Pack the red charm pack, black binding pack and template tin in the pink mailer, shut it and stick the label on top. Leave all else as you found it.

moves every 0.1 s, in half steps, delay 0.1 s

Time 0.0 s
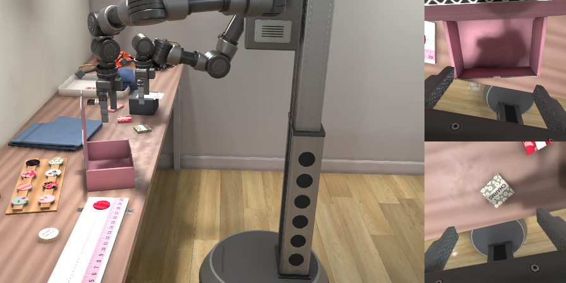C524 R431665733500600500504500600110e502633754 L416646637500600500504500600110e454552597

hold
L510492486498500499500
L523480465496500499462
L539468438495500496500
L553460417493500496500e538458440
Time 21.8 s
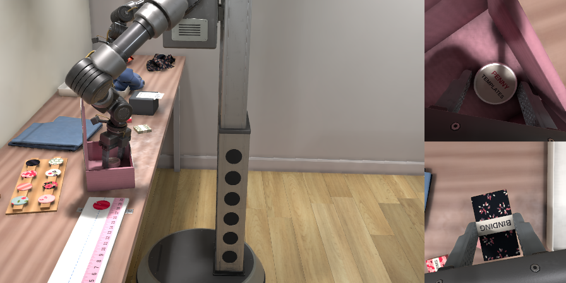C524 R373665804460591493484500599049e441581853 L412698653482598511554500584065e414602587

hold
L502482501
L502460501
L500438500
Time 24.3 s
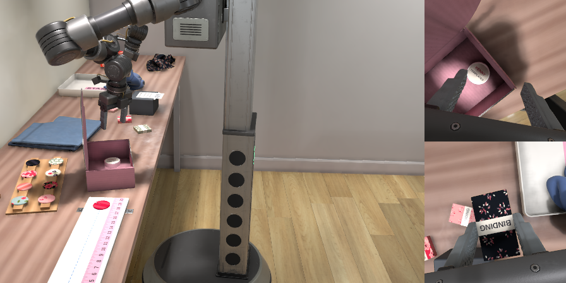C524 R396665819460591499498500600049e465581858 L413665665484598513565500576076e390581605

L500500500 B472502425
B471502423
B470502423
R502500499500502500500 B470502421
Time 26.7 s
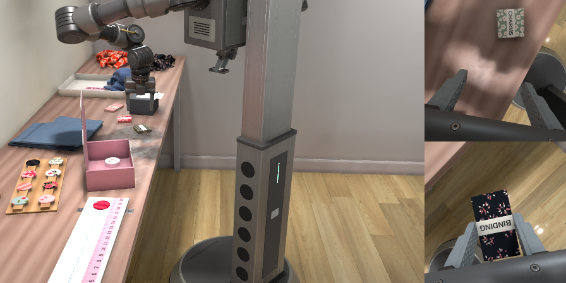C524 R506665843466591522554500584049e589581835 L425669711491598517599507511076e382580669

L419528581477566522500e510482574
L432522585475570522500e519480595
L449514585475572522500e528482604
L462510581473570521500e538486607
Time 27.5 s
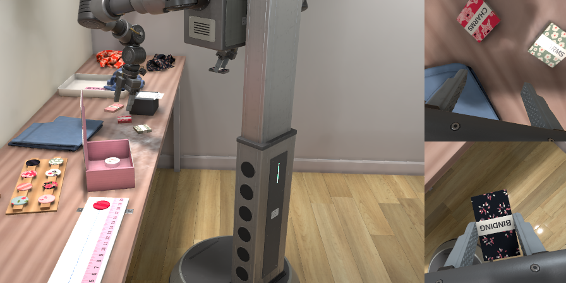C524 R506665843466591522554500584049e589581835 L406676745471596497559516421076e397575707

L490512578471560513500
L494514571474552511500
L496512551481538509500
L496510534488524505500
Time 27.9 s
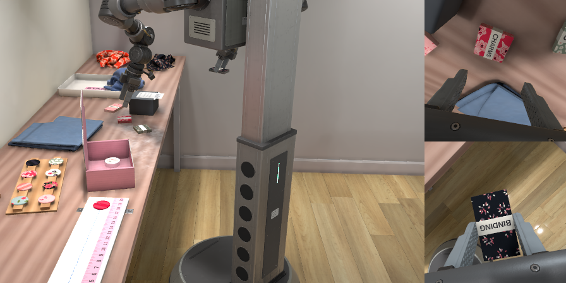C524 R506665843466591522554500584049e589581835 L405679759462592492527502404076e412576723

L496504515495512503500
L499502504
hold
hold
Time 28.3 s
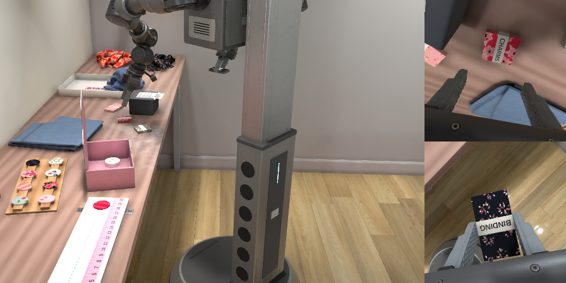C524 R506665843466591522554500584049e589581835 L404679761460591492521500402076e414577725

L500500500
L500518500
L500550500
L501574498
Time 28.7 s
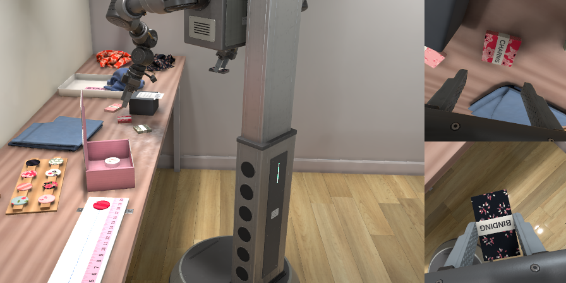C524 R506665843466591522554500584049e589581835 L404684761460591491521500402076e416580725

L500580500500498500500e536576490
L501568498e533570487
L499548496
L498522499
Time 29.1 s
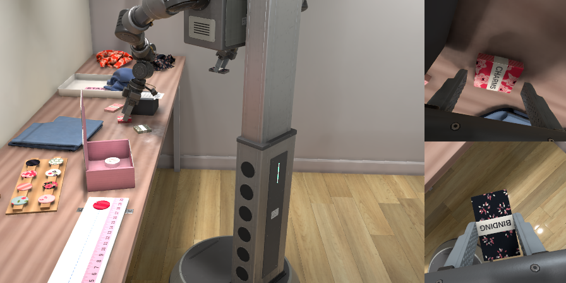C524 R506665843466591522554500584049e589581835 L404697761461591491522500403076e423593723

L500508500
hold
hold
hold
L498500499500500500497
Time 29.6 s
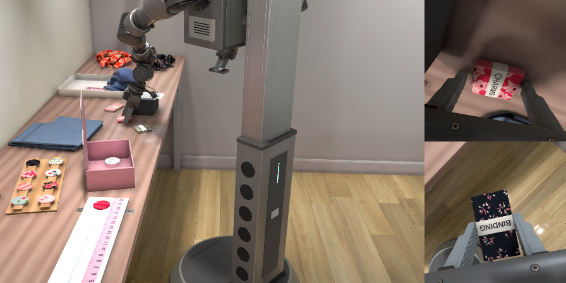C524 R506665843466591522554500584049e589581835 L404698761460591491522500403076e423593723

hold
L500500500500500500497
hold
L500498500500500500497
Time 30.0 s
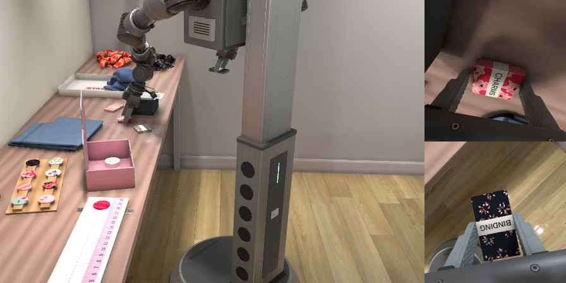C524 R506665843466591522554500584049e589581835 L404698761460591491522500403070e423593723

hold
L500500500500500500497
hold
L501500498500500500497
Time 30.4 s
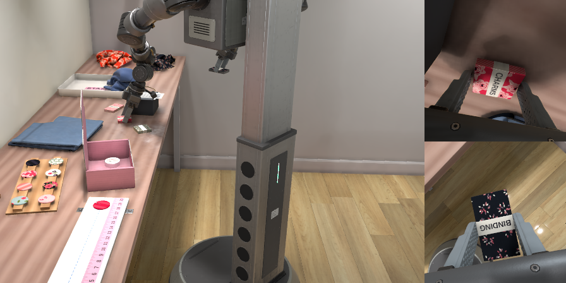C524 R506665843466591522554500584049e589581835 L404698761460591491522500403064e423593723

hold
L500500500500500500497
L500500500
L500500500500500500497
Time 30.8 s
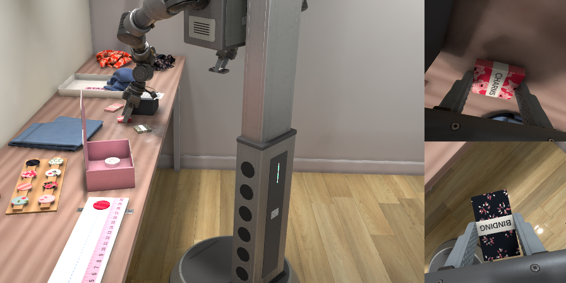C524 R506665843466591522554500584049e589581835 L404698761460591491522500403058e423593723

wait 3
L500478500
L502456494
L501432473501496498500
L505424447503490497500
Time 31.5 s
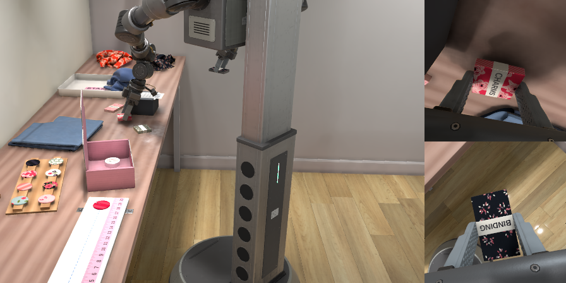C524 R506665843466591521554500584049e589581835 L404693760460591491522500403058e417588722

L504422420505484497500e411442449
L504432399506482495500e418430452
L502444384504478495500e427430450
L502454376504476495500e436432448
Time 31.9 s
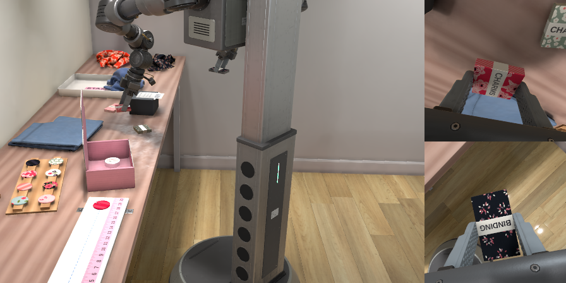C524 R506665843466591521554500584049e589581835 L405678744464593491532504405058e400575712

L503466372502474494500e444452442
L500474369500474494500e447470431
L499484366499474496500e447486418
L497490364499474496500e456496415
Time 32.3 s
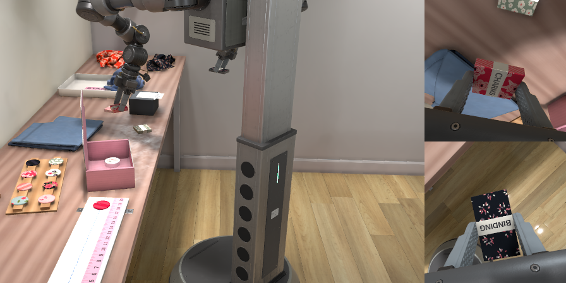C524 R506665843466591521554500584049e589581835 L406671719469594487548504412058e389568698

L497496366499474498500
L496498368496472499500
L498502368496474499500
L498506368496474499500
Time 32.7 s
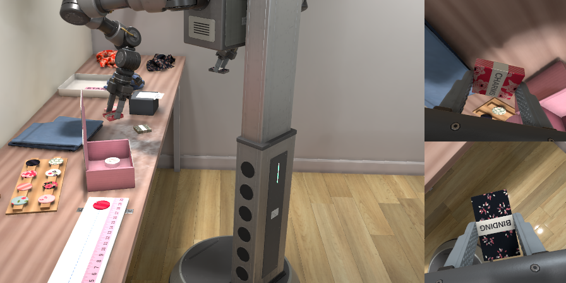C524 R506665843466591522554500584049e589581835 L405670692473594481563503423058e382569679

L498508368496476501500
L498510370493476502500e487508409
L500510369493478502500e492512396
L502508371493480502500e500512385
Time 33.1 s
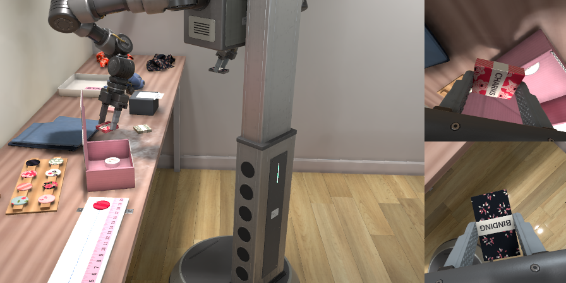C524 R506665843466591522554500584049e589581835 L405672665476593474576501435058e378571659

L503506382493482502500e504508391
L503506397493484502500e508502413
L504504426495488503500
L503500453
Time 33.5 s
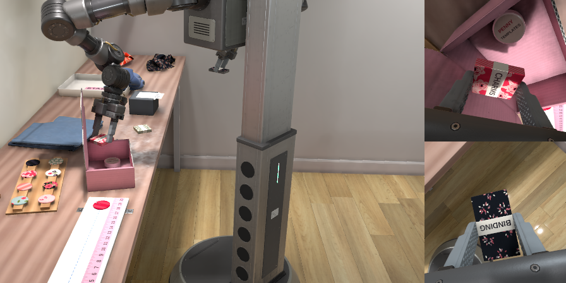C524 R506665843466591522554500584049e589581835 L405673643478592467583500444058e380572640

L502500480498498501500
hold
hold
hold
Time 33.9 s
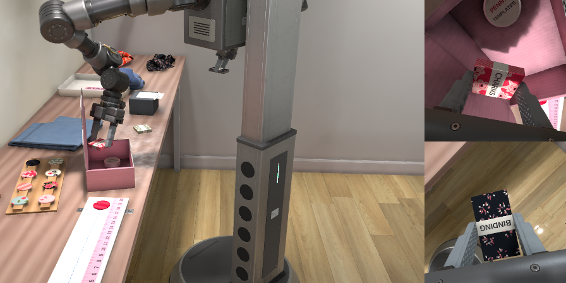C524 R506665843466591522554500584049e589581835 L406674639478591465584500446058e380572638

hold
L502528501502498501500e508524479
L504558501e518550468
L503574497e523560469
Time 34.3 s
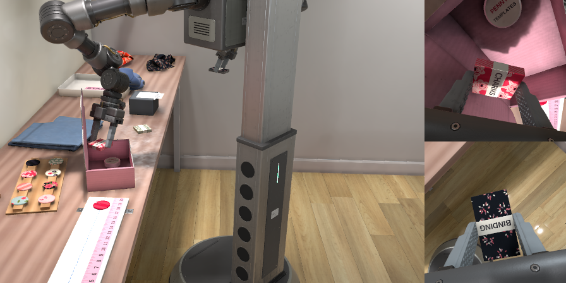C524 R506665843466591522554500584049e589581835 L406677639478591466584500446058e382577635

L501574498e523556478
L500570500e524552480
L502564501e519542493
L500546500
